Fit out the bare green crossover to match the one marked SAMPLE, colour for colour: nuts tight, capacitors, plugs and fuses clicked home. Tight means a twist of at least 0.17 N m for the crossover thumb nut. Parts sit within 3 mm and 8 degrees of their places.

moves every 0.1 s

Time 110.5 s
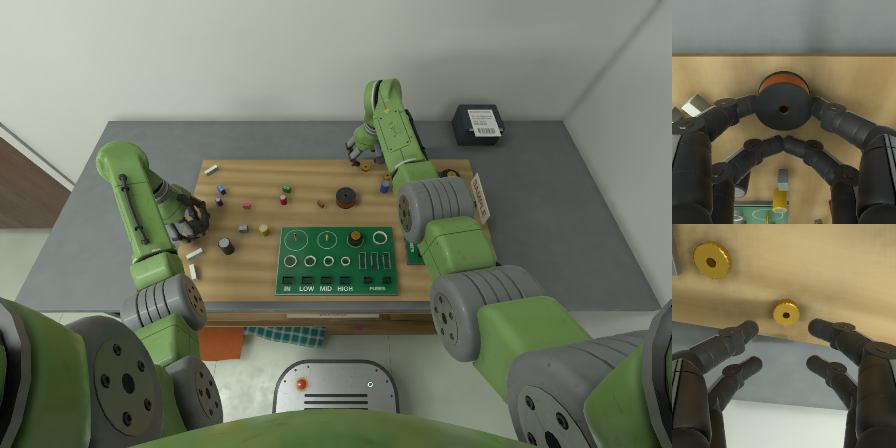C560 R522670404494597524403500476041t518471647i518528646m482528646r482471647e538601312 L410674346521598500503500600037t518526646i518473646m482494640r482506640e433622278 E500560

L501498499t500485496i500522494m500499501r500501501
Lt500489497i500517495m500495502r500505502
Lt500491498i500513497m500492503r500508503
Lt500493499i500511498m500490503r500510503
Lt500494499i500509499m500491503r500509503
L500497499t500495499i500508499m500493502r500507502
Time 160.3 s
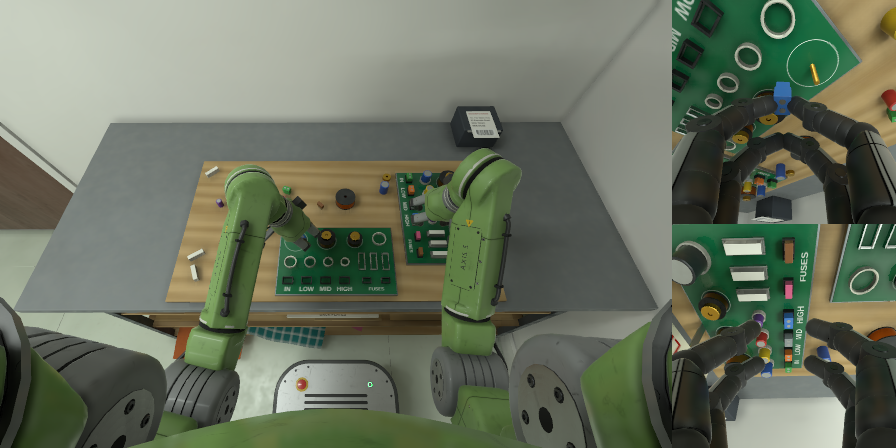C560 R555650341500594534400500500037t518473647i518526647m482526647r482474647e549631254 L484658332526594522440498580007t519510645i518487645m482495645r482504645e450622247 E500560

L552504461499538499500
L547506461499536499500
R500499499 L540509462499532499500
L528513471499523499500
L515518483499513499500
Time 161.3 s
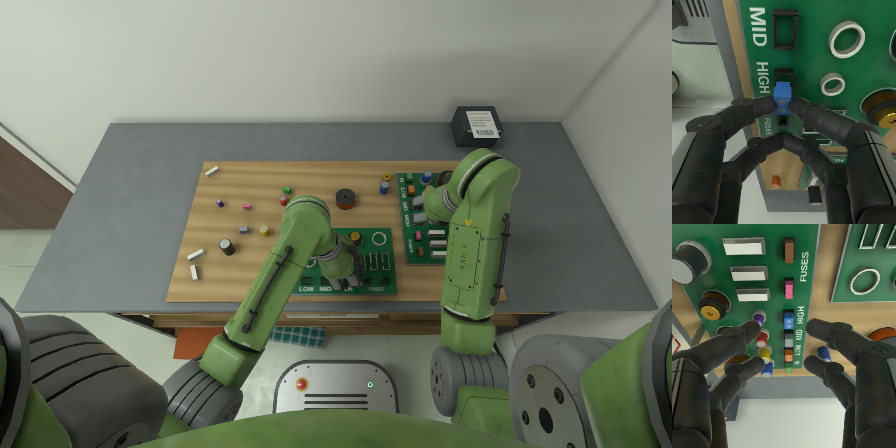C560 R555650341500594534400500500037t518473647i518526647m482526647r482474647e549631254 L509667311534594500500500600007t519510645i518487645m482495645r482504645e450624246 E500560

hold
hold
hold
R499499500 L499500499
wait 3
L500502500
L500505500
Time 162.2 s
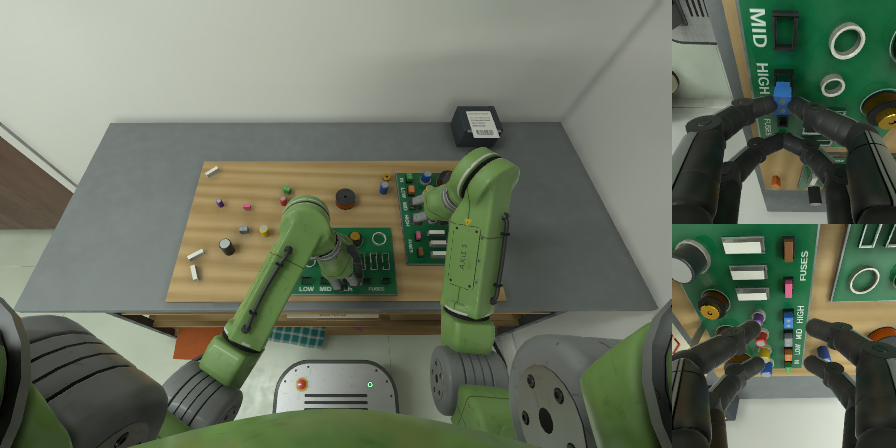C560 R554649341500594534400500500037t518473647i518526647m482526647r482474647e549631254 L509668312534594500500500600007t519510645i518487645m482495645r482504645e450625246 E500560

L499507499
L499507499
L500506499
L500506499
hold
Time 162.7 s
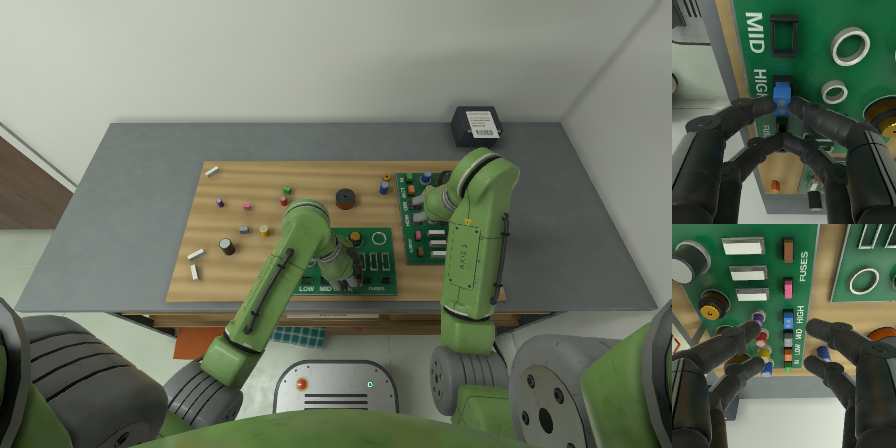C560 R555649341500594534400500500037t518473647i518526647m482526647r482474647e549631255 L509670312534594500500500600007t518509645i518486645m482495645r482504645e450626246 E500560

hold
hold
Lt500472483
hold
L499506499
L500508498
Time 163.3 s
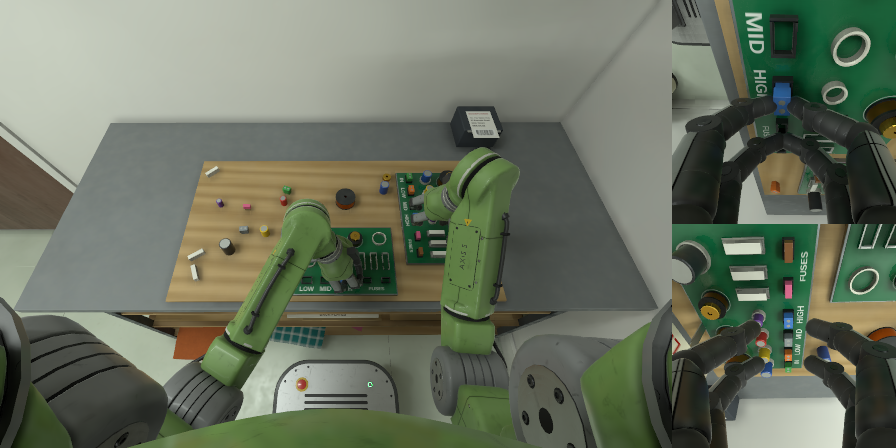C560 R554649341500594534400500500037t518473647i518526647m482526647r482474647e549631255 L509670312534594500500500600007t518509645i518486645m482495645r482504645e450626246 E500560

L500510498
L499511498
hold
L500507498
L500504499
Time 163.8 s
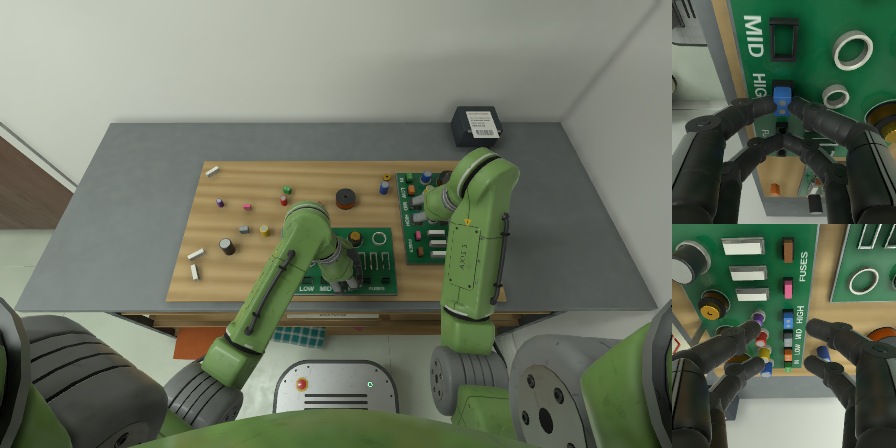C560 R555649341500594534400500500037t518473647i518526647m482526647r482474647e549631255 L509671312534594500500499600007t518510645i518487645m482495645r482504645e450626246 E500560

L500501499
L500500499
L500499499
hold
L500499499
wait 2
L500500499t500485492i500524488m500522487r500478487
L500501499t499500500i500501500m500501500r500499500
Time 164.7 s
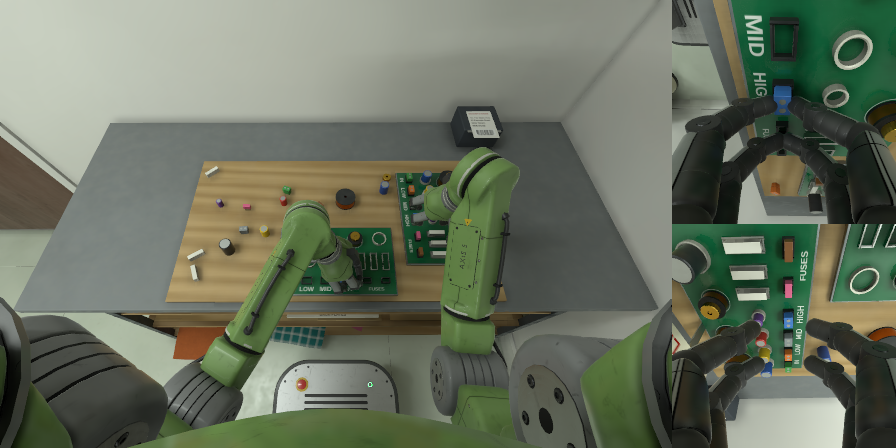C560 R555649341500594534400500500037t518473647i518526647m482526647r482474647e549631254 L509671312534594500500500600009t518511645i518486646m482495645r482505645e450626245 E500560

Lt500501500i500499500m500499500r500501500
Lt500501500i500499500m500499500r500501500
Lt500501499i500499499m500499499r500501499
Lt500502500i500498500m500498500r500502500
Lt500509500i500492500m500489500r500512500
Lt500510501i500491501m500488501r500512501
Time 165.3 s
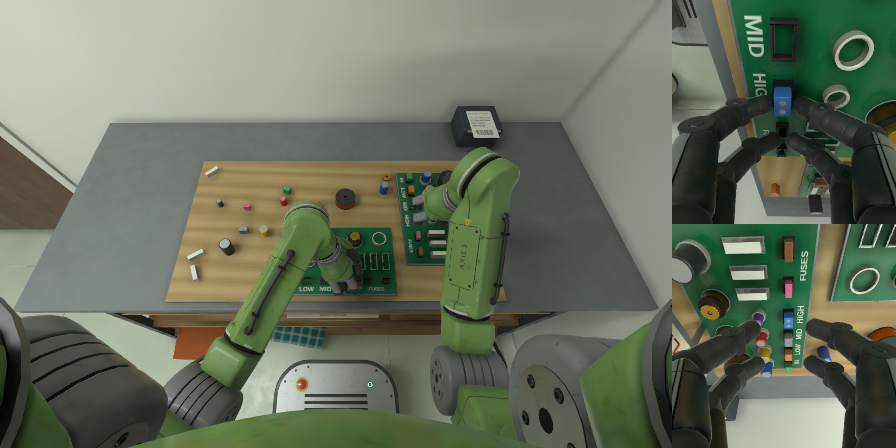C560 R554649341500594534400500500037t518473647i518526647m482526647r482474647e549631254 L509671312534594500500500600022t518518646i518480646m482488646r482513646e450626245 E500560

Lt500506501i500494501r500511501
L500497499t500502501m500493501r500507501
L500487499t500506500i500494500m500491500r500509500
L500477504t500511500i500489500m500486500r500513500
L500476523500498502500t500516500i500484500m500483500r500517500
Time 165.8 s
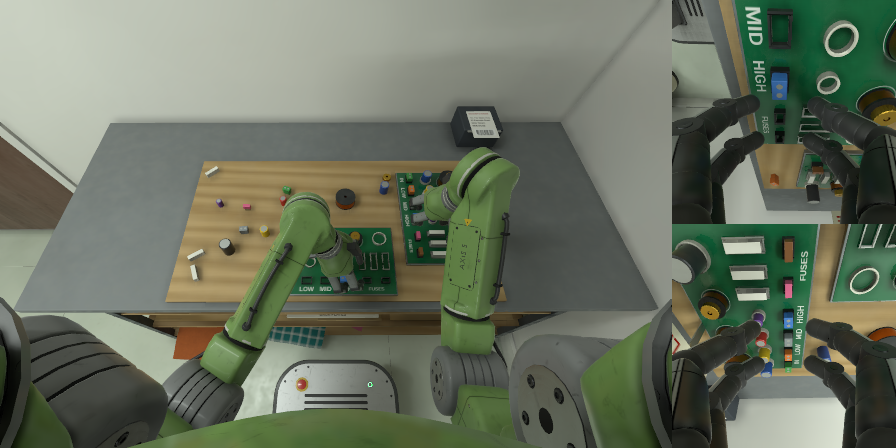C560 R554649341500594534400500500037t518473647i518526647m482526647r482474647e549631254 L509665314534594500500500600044t518529646i518469646m482472646r482528647e451624247 E500560

L501480542500495503500t500515500i500485500m500484500r500516500
L502487551500494504500i500492500
L502494555500494504500
L502498555500493504500t500501500i500499500
L502499554501493504500
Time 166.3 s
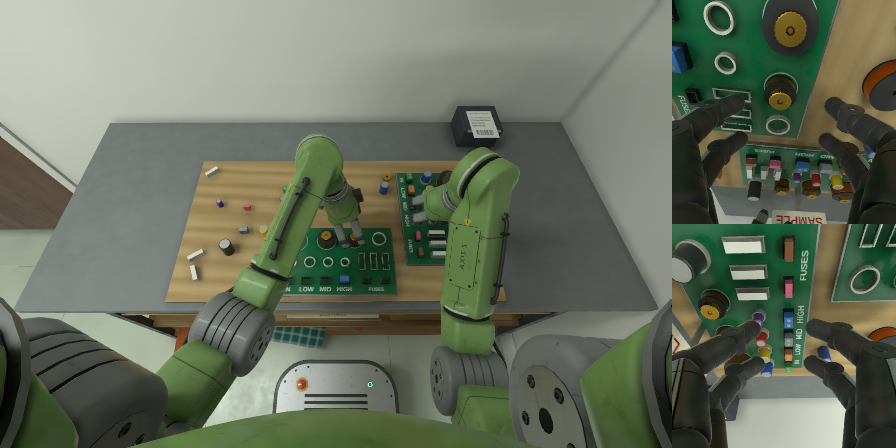C560 R554650341500594534400500500037t518473647i518526647m482526647r482474647e549631254 L510661342527596502489501599067t518542646i518459647m482459646r482541647e461618270 E500560

L501502554501493503500
L501505553501494503500
L501508550501494503500
L501510543502494503500
L501513530502496502500
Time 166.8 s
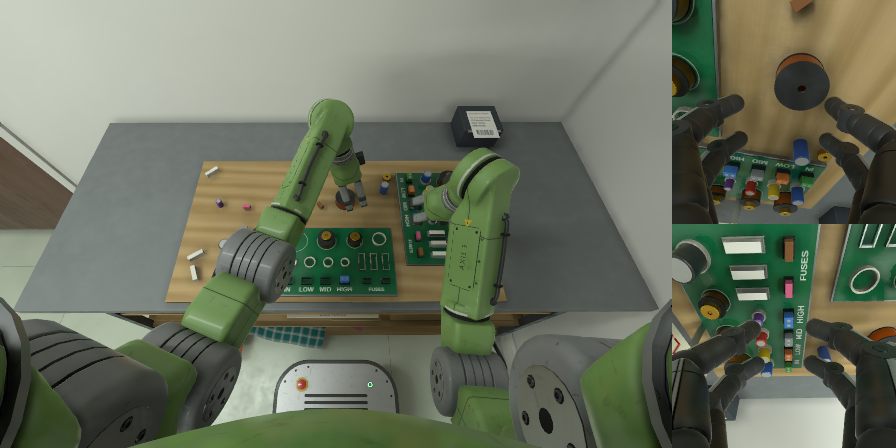C560 R554650341500594534400500500037t518473647i518526647m482526647r482474647e549631253 L510665369521598504478501598067t518542646i518458646m482459646r482542647e469610293 E500560

L500514517502498501500
L499509507502499501500
hold
hold
hold
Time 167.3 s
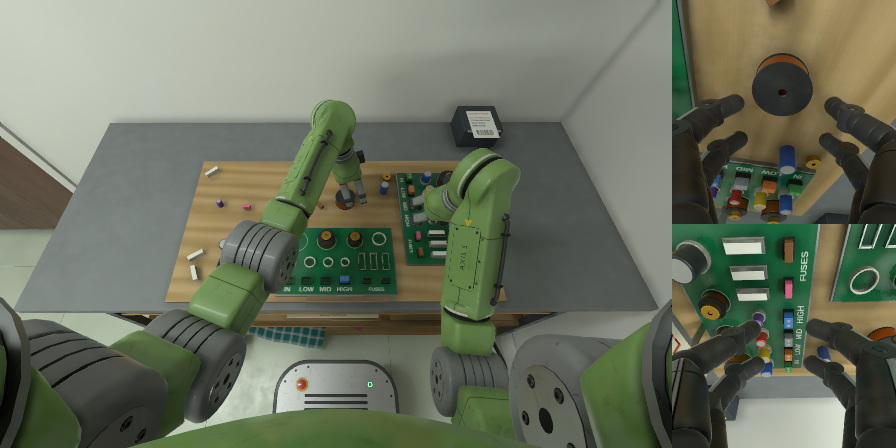C560 R554649341500594534400500500037t518473647i518526647m482526647r482474647e549631254 L510668372520598505477500597067t518542646i518458646m482459646r482542647e470610297 E500560

L500509498
L500517498
L499515498
L499508498
hold
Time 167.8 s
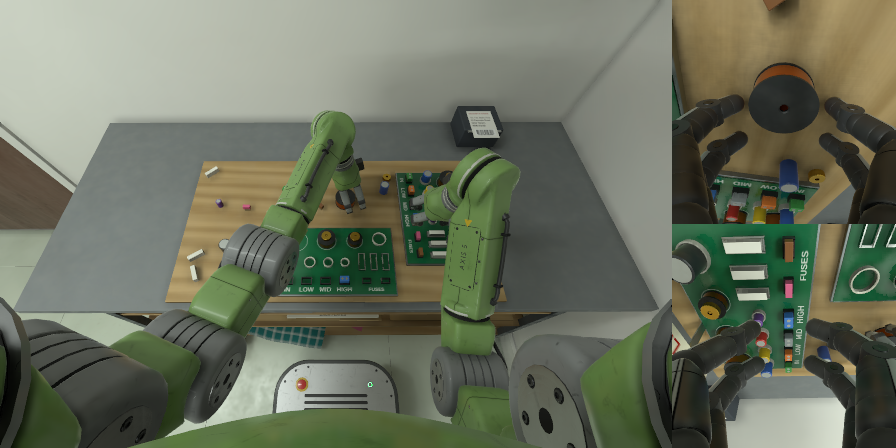C560 R554650341500594534400500500037t518473647i518526647m482526647r482474647e549631254 L510674372520598505477500597067t518542646i518458646m482459646r482542647e470612296 E500560

hold
hold
L499501499t500494500i500506500m500506500r500494500
L499502499t500489500i500511500m500511500r500489500
Lt500492500i500508500m500508500r500492500
Lt500491499i500513498m500513498r500487498
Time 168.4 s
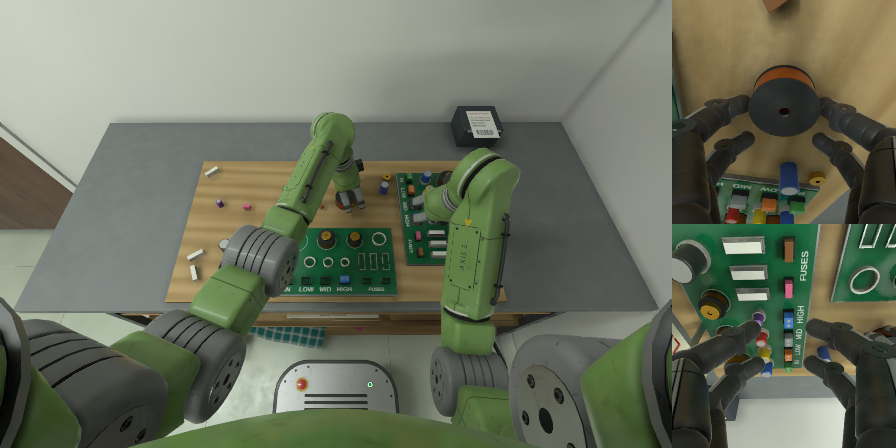C560 R554650341500594534400500500037t518473647i518526647m482526647r482474647e549631254 L510675372520598505477499597051t518533647i518466647m482466646r482534647e470612296 E500560

Lt500480494i500529491m500529491r500471491
Lt500468488i500544481m500543481r500457481
Lt500468487i500545479
Lt500469489i500541483m500515494r500485494
Lt500476493i500533489m500503501r500497501
Lt500483496i500524494m500495504r500505504
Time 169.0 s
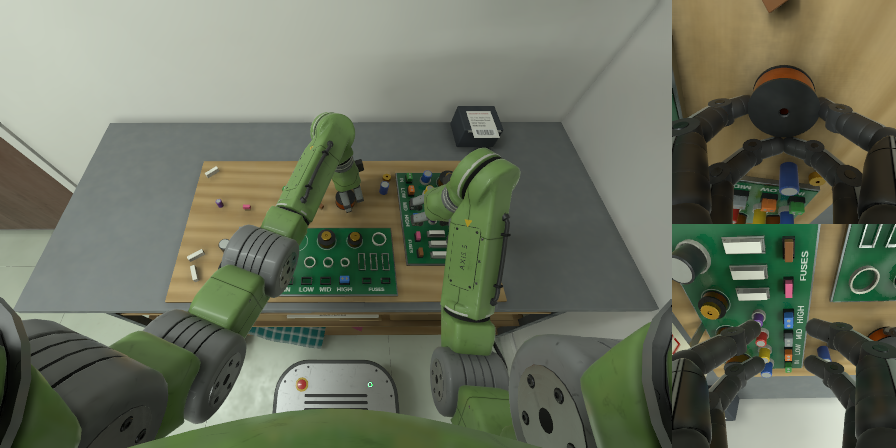C560 R554649340500594534400500500037t518473647i518526647m482526647r482474647e549631254 L510675372520598505477499597046t518530646i518469646m482494640r482506640e470612296 E500560

Lt500487498i500518496m500491504r500509504
L499498499t500490498i500515497m500489504r500511504
Lt500491499i500512498m500488504r500511504
Lt500493499i500510499m500490503r500510503
Lt500494499i500508499m500492502r500508502
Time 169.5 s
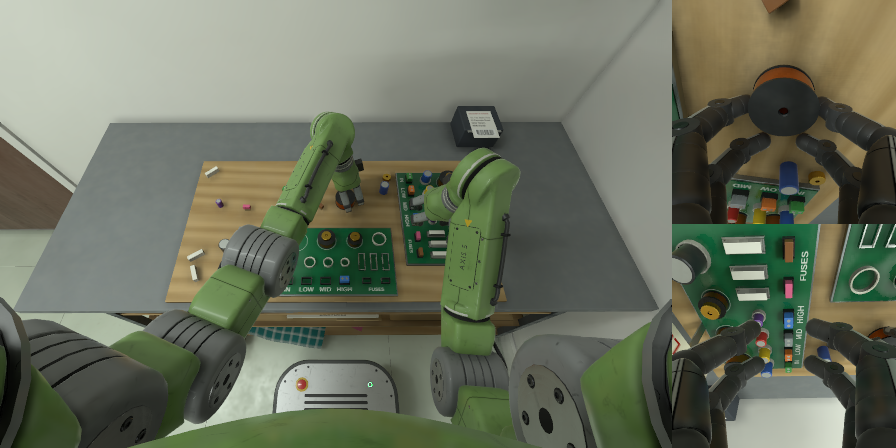C560 R554650341500594534400500500037t518473647i518526647m482526647r482474647e549631254 L510675372520598505477499597048t518531647i518467647m482479645r482520645e470612296 E500560

Lt500495499i500507499r500506501
L500498499i500506499m500496501r500505501
L500495499t500496499
L498487497t500494499i500509499m500501500r500499500
L495477495t500492499i500513498m500504499r500495499
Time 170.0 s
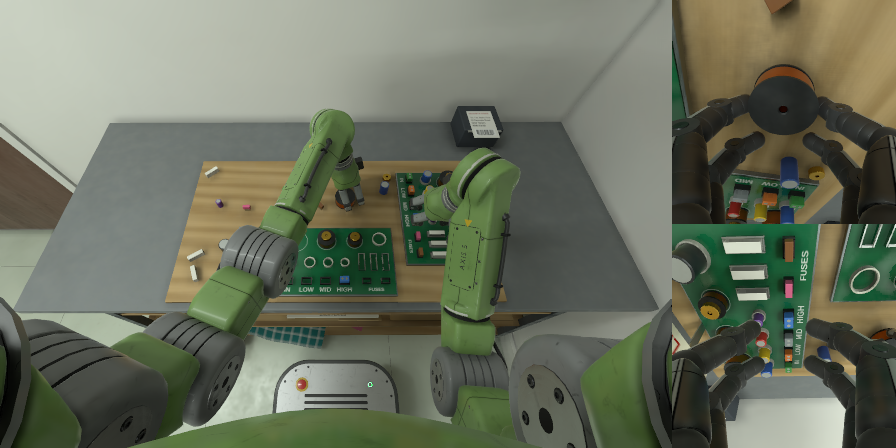C560 R554650340500594534400500500037t518473647i518526647m482526647r482474647e549631253 L510671371520598505477499597049t518532647i518467647m482476646r482525646e469612295 E500560

L485471485t500490498i500514497m500506498r500493498
L471468471499499500500t500491498i500513497m500503499r500496499
L459473460t500493499i500510498m500499500r500501500
L455483456499499500500t500494499i500509498m500496501r500504501
L455492456t500495499i500508498m500496501r500505501
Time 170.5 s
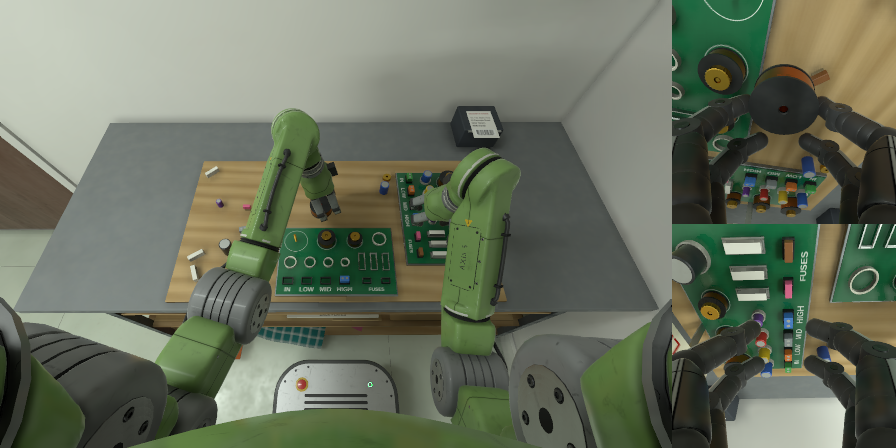C560 R555649341500594534400500500037t518473647i518526647m482526647r482474647e549631254 L492659354521598507475499597048t518532647i518467647m482477645r482523645e460615279 E500560

L458498458i500507499m500496501r500504501
L466504466t500496499i500506499
L475509475m500497500r500502500
L485508485499499501500i500507499m500499500
L494504494t500494499i500510498m500502500r500498500
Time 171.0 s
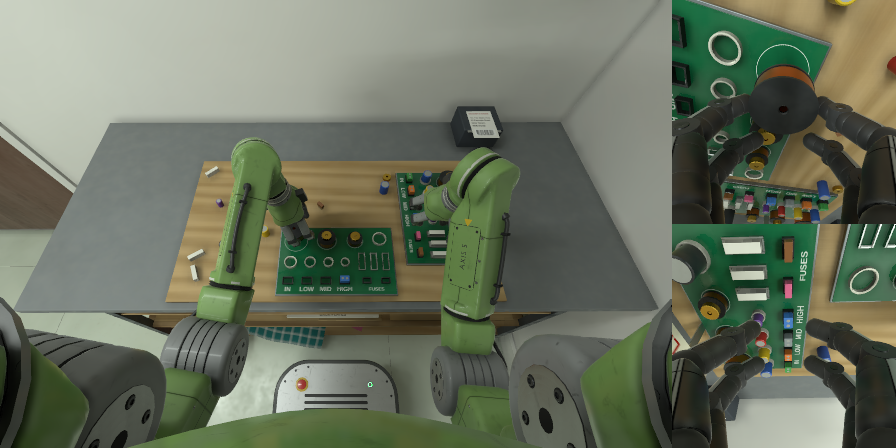C560 R555649341500594534400500500037t518473647i518526647m482526647r482474647e549631254 L478662340520598506474499597049t518532647i518467647m482474646r482526646e453619262 E500560

Lt500491498i500514497m500507499r500493499
L500499499t500489498i500517496m500509498r500491498
Lt500490498i500514497m500505499r500495499
Lt500492499i500511498m500499500r500501500
Lt500494499i500510498m500496501r500504501
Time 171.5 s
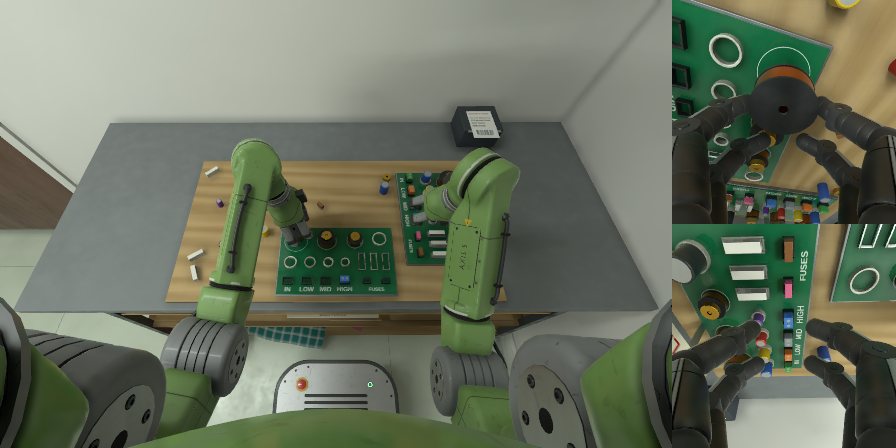C560 R554649341500594534400500500037t518473647i518526647m482526647r482474647e549631254 L478662340520598506474500597048t518531647i518467647m482480645r482520645e453619262 E500560

L500499499t500495499i500508498m500495501r500505501
L500500499i500507499m500495501r500505501
Lt500495499
Lt500496499i500506499m500497501r500503501
hold
Li500506499m500498500r500502500
Lm500499500
L499499499t500495499i500508499m500501500r500500499
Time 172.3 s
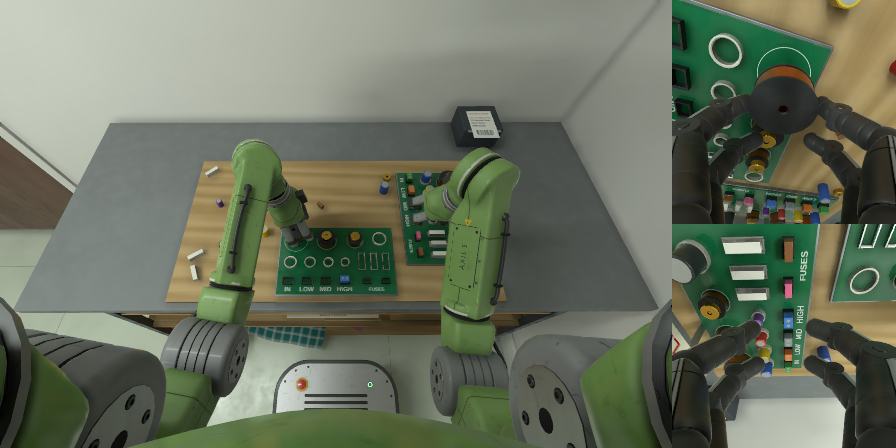C560 R555649341500594534400500500037t518473647i518526647m482526647r482474647e549631254 L478662340520598506474500597049t518532647i518467647m482473646r482527646e453619262 E500560

L499503499t500493498i500512497m500505499r500496499
L499508499t500491498i500514497m500507498r500493498
L500511499
L500513499i500512497m500502499r500497499
L500513499t500493499i500510498m500498501r500502501
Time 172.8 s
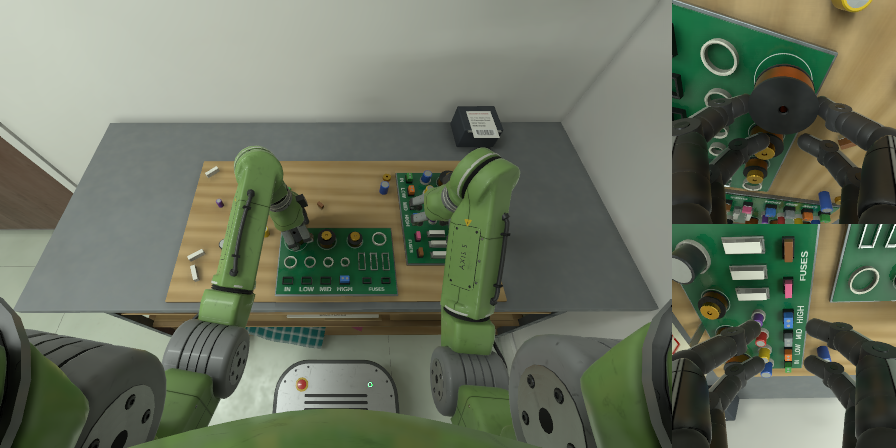C560 R555649341500594534400500500037t518473647i518526647m482526647r482474647e549631254 L478668340520598506474500597048t518531647i518467647m482479644r482521644e453621262 E500560

L500511499t500494499i500509498m500496501r500504501
L500507499t500495499i500508498m500496501r500504501
L500503499t500495499i500507499m500496501r500504501
L499501499t500496499i500506499
Lt500494499i500508498m500500501r500500501
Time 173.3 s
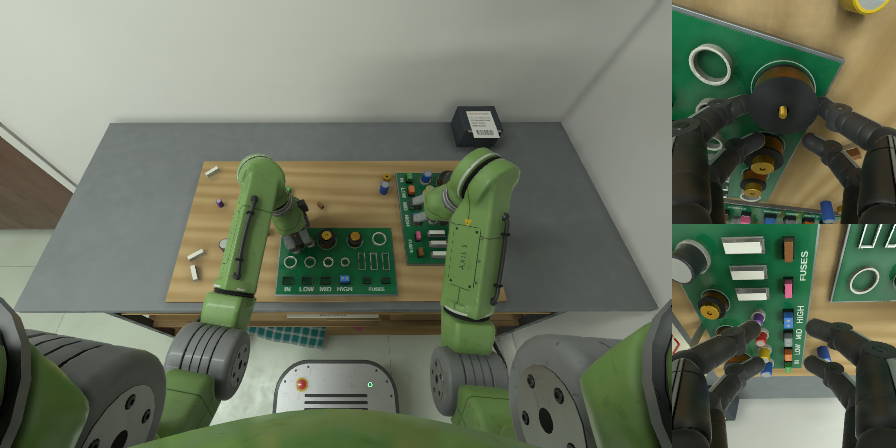C560 R554649341500594534400500500037t518473647i518526647m482526647r482474647e549631254 L478672340520598506474500597049t518532647i518467647m482475646r482526646e453623261 E500560

Lt500493498i500511498m500503499r500497499
Lt500491498i500513497m500505498r500495498
L500500499t500494499i500509499m500503499r500497499
L500499499t500498500i500503500m500499501r500501501
L500498499t500501500i500499500m500496501r500504501
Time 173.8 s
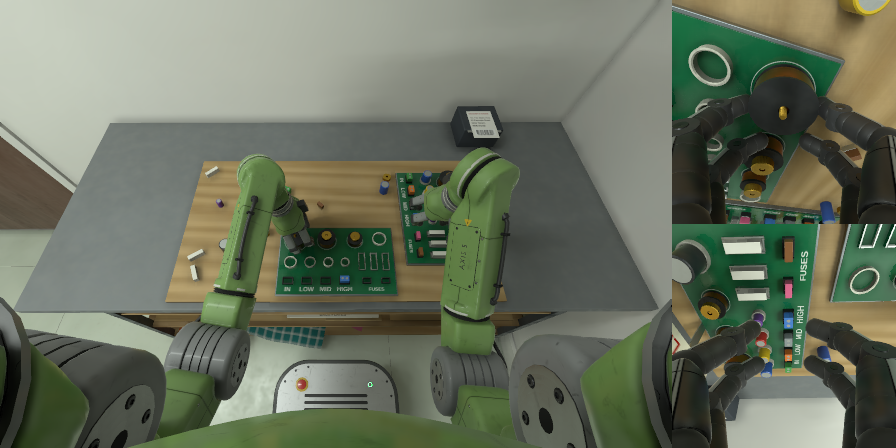C560 R554650341500594534400500500037t518473647i518526647m482526647r482474647e549631254 L477672340520598506474500597049t518532647i518467647m482478645r482523645e453623261 E500560

L500498499t500502500i500499500m500495501r500505501
Lt500502500i500498500m500495501r500505501
Lt500502500i500498500
Lt500505500i500494500m500492500r500508500
Lt500509500i500490500m500486500r500514500
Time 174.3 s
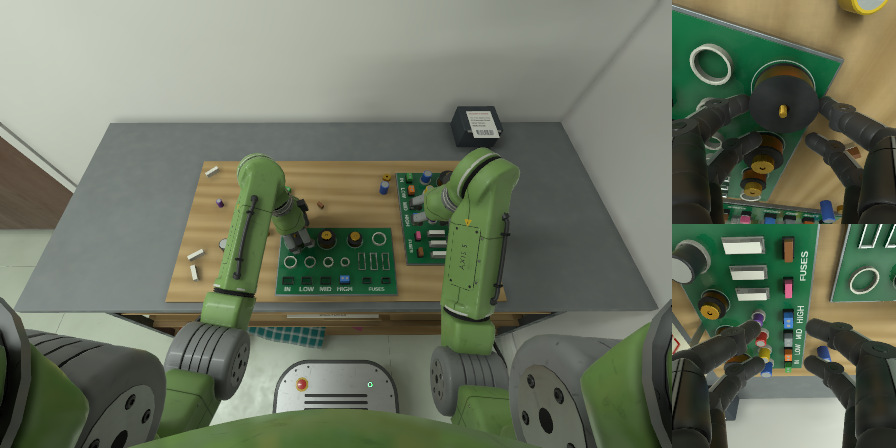C560 R554649341500594534400500500037t518473647i518526647m482526647r482474647e549631254 L478671340520598506474500597056t518536647i518464647m482471647r482529647e453623261 E500560

Lt500507500i500493500
Li500497499
hold
R498499505500503500500t500498500i500502500m500502500r500498500 L499492499t500494499i500505499m500507500r500493500
R495499515500509500500 L499480499t500488499i500510500m500512500r500488500
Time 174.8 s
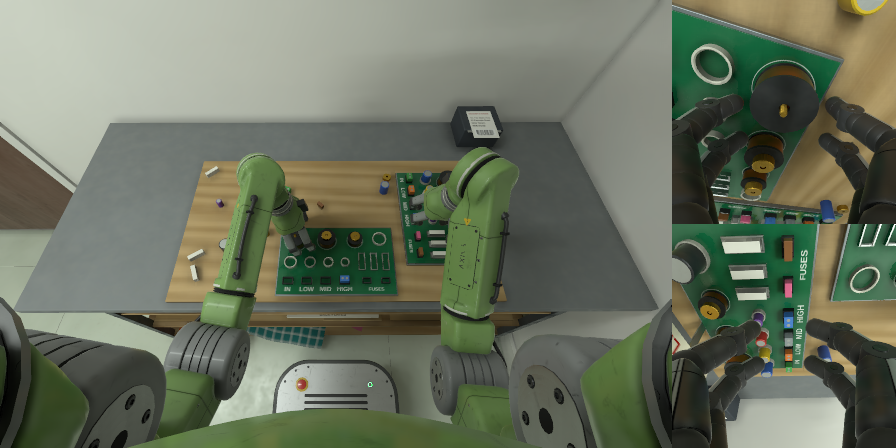C560 R554649342501594534400500502038t518473647i518527647m482526647r482473647e549631255 L477670340520598506474499597067t518541647i518458646m482460647r482540647e453622262 E500560

R492501528500517500500m500502500 L488475501500502498500t500488499i500512500m500512500r500488500e498493505
R490503540500523500500e498501521 L468480505500504496500t500488500i500512500m500512500r500488500e493496507
R487504547500527500500 L454489509501505495500t500494500i500512500m500505500r500495500
R486504549500528500500 L449495510501506495500t500496500i500505500m500505500r500495500
R486506547501527500500 L449502509501506495500t500497500i500505500m500503500r500497500
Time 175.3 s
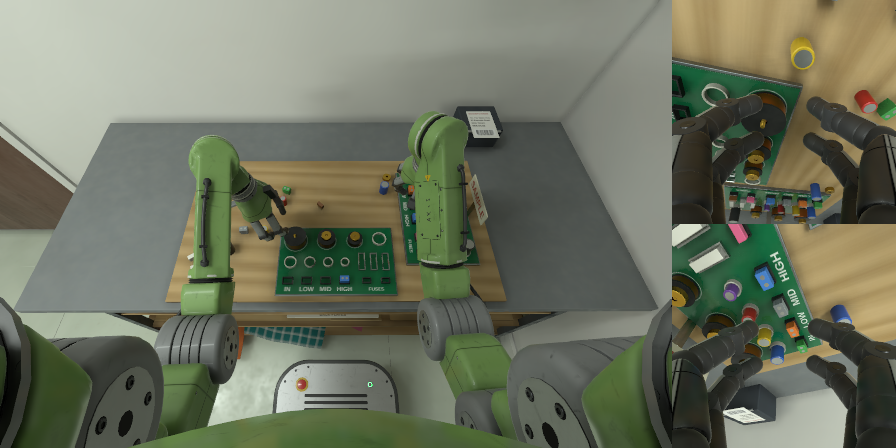C560 R549652363515594529410501543041t518471647i518528647m482528647r482472647e546627276 L460662343527596505481500598036t518526646i518475646m482474647r482526647e448620265 E500560

R487508544502526500500 L452506508501506495500t500492498i500510497m500512497r500488497
R488512543501526500500 L461510506501505496500t500499500i500502500m500502500r500498500
R489516542501525500500 L474514504501503498500t500494498i500509497m500510497r500490497
R490520538502523500500 L486512502t500502501i500497501m500496501r500504501
R491526532502520500500 L495506500i500497501r500504501
